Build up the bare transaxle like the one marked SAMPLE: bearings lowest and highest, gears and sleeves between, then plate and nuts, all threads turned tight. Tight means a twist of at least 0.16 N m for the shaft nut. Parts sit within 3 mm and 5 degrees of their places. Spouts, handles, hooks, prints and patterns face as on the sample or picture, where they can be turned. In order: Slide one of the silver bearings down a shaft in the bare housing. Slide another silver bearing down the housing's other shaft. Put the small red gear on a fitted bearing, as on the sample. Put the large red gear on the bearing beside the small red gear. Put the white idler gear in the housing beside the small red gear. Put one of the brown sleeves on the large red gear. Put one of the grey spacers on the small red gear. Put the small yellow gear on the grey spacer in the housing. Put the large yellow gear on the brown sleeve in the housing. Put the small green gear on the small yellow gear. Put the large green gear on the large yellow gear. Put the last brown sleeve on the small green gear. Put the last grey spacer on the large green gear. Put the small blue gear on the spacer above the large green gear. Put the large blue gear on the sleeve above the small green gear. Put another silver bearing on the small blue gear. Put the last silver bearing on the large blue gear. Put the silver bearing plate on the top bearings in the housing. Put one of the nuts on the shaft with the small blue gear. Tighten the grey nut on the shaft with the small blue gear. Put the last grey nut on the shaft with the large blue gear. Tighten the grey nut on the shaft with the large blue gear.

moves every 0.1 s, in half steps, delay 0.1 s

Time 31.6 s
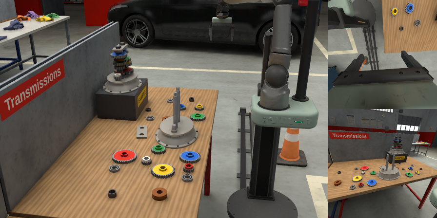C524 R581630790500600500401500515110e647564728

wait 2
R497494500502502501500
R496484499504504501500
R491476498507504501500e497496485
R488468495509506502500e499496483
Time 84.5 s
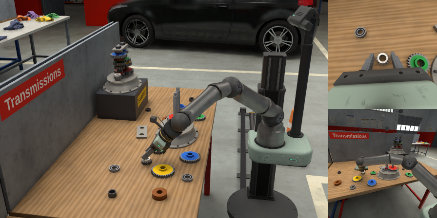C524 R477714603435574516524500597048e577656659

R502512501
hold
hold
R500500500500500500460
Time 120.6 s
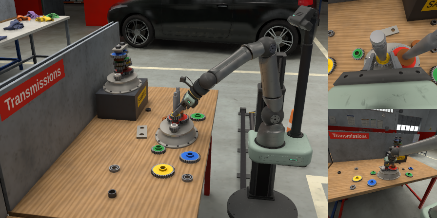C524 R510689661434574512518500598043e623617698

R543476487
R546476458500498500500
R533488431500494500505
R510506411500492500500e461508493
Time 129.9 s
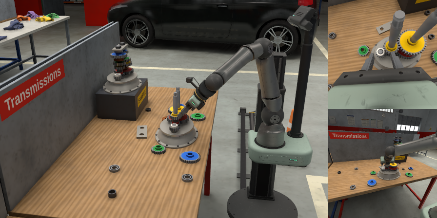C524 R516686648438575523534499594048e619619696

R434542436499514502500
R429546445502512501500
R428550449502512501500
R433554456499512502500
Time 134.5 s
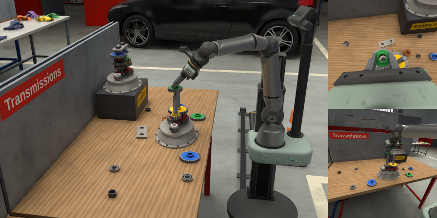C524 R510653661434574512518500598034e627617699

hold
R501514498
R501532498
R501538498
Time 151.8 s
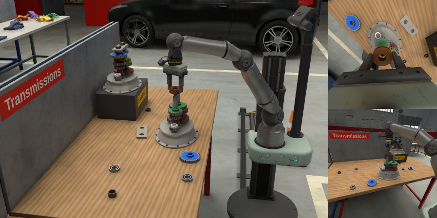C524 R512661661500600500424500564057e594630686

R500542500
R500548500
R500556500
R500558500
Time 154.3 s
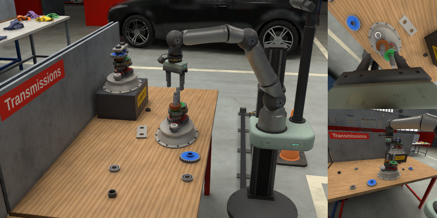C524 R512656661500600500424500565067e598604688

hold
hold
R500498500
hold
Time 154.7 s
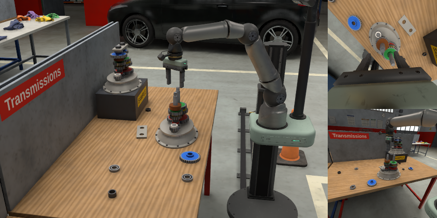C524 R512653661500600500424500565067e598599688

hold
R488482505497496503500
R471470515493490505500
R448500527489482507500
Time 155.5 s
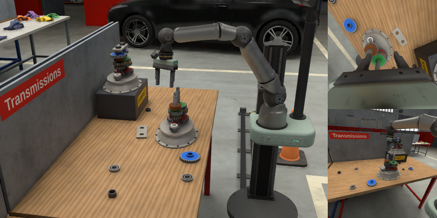C524 R497658668493599488413500549067e590603692

R445590524479470509500
R451592521479472509500
R452594519478472507500
R453592518478470505500
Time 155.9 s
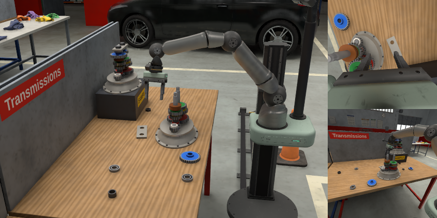C524 R484677673492595471404500528067e579611700

R451590521478470505500
R451588521479472503500
R453584518482474503500
R466576505487482502500
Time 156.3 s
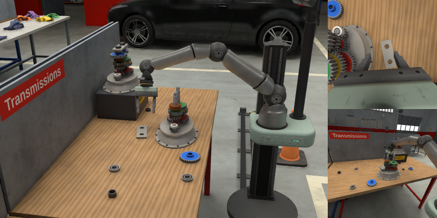C524 R474698678498589454400500505067e564628709

R484560497493490502500
R494534495497496500500
R497514497
hold
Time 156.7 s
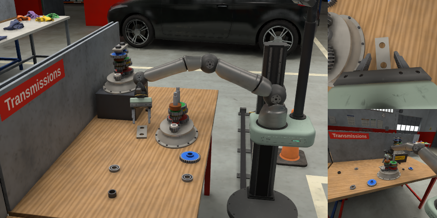C524 R469711678502586448400500495067e556642711

hold
hold
R502514494
R502528489
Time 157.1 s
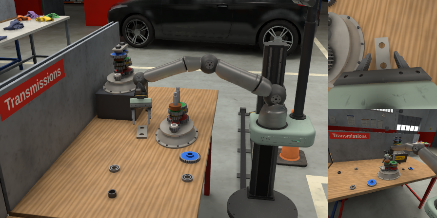C524 R469711678502586448400500496067e556642711

R502534489
R502534491
R501530493
R500522497
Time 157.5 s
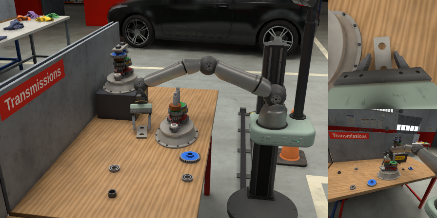C524 R469719675502586448400500496067e555644711

R500512500
hold
hold
R500500500500500500460
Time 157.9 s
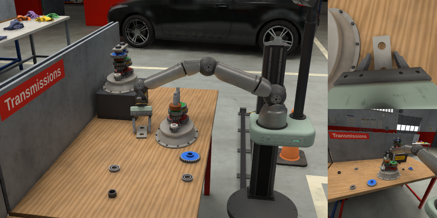C524 R469721675502586448400500496067e555645711

R500500500500500500460
R500500500500500500460
R502500501500500500490
R500496500500500500490
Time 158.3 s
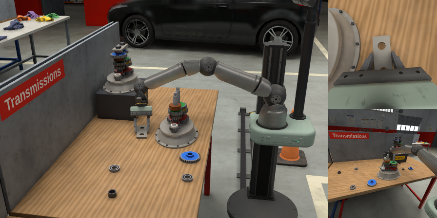C524 R469721675502586448400500496051e555645711

R500476497500500500490
R501454490500502500500
R501446462500510500500
R502452430500518500500
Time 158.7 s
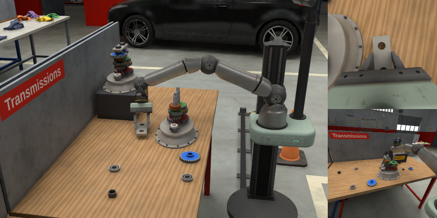C524 R469715673501586448400500498051e556642710

R501468409502522501500
R501482403503524500500
R499490399501524498500
R496490400500524500500
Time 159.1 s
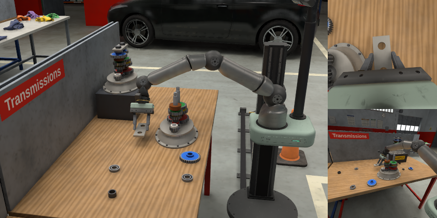C524 R470709653493586450401500515051e560635700

R495488401500526500500
R495490401500526500500
R498496401500524500500
R501502401499524502500
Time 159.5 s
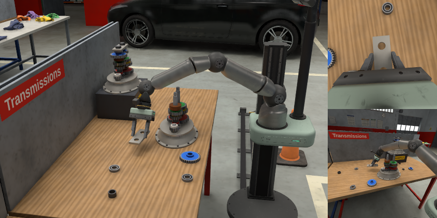C524 R469707631483586452406500534051e562633687

R501506401499526502500
R502510402499526502500
R500512402499524502500
R497512402499524502500
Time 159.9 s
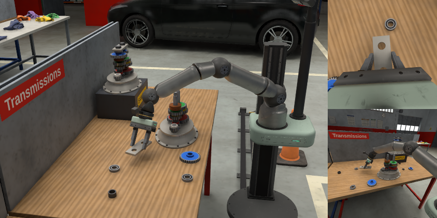C524 R469709608474586456414500551051e564635672

R494518403500524500500
R491524408500524500500
R492534430500518500500
R495542456499510502500
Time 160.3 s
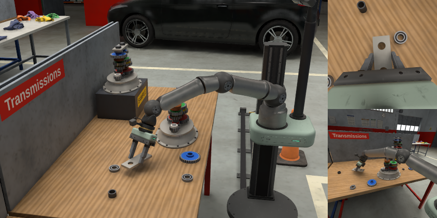C524 R468714588466586461425500566051e566648656

R496538480
R500526494500502500511
R502514501
hold
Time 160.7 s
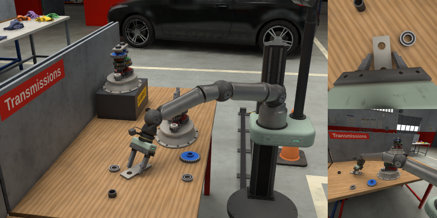C524 R467721584465586462427500568062e565657652

R500502500
R500500500499500502500
R505498507495500506500
R513492516489500509500
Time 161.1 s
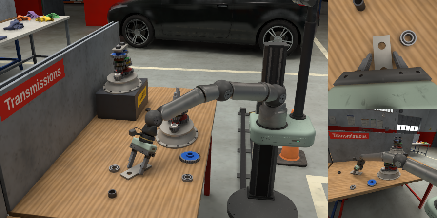C524 R468721584464585462427500568062e565657652

R519492521487500512500
R520494520485500514500
R521496521485500514500
R520498523485500514500
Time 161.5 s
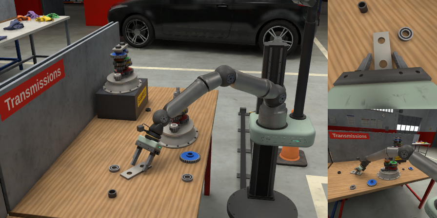C524 R471720588456577453427500568062e568641658

R520502523485500514500
R519504521487500512500
R518506518487500510500
R515504516488498511500
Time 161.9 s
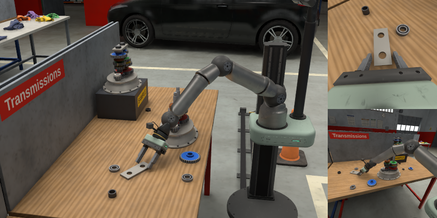C524 R476720593448566446427500569062e566633672

R509500511
R503498503496500502500
hold
R499502502500500500500
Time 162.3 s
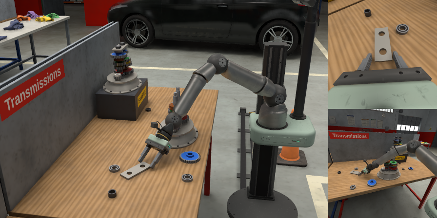C524 R478720595446561442427500568062e563634682

hold
hold
hold
R499500502500500500460
R499500502500500500460
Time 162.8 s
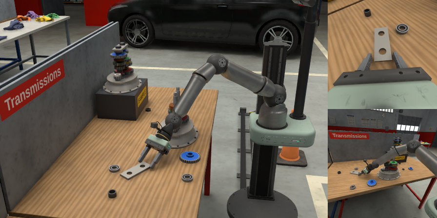C524 R478720595446561442427500568062e562634682

R500500500500500500460
R500500500500500500490
R494500492500500500490
R483498480500498500490
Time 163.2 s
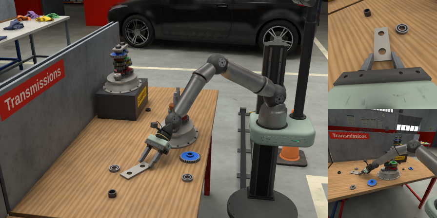C524 R478720595446561442427500568051e562634682

R469498466500496500500
R457498455500494500500
R452498448499494502500
R451498447499494502500
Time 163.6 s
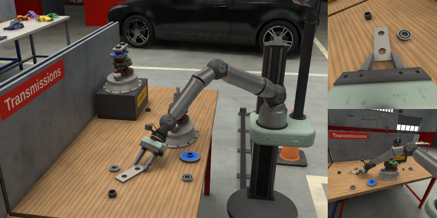C524 R471720588448562441425500566051e561640674

R451498450499494502500
R454498453499494502500
R461496459499494502500
R469496468499496502500
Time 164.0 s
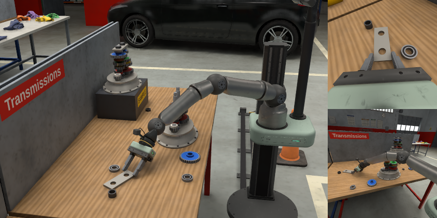C524 R461720577452562438421500562051e560655662

R481498476499498502500
R491498479499498502500
R503496479499494502500
R515496476499490502500
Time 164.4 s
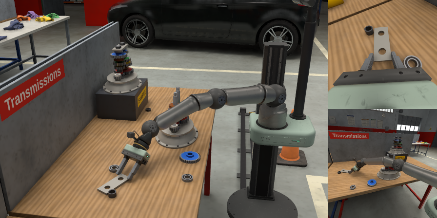C524 R457720571453562437420500560051e559670656

R525498474499488502500
R526498475499486502500
R526498475498486499500
R526498475498486499500
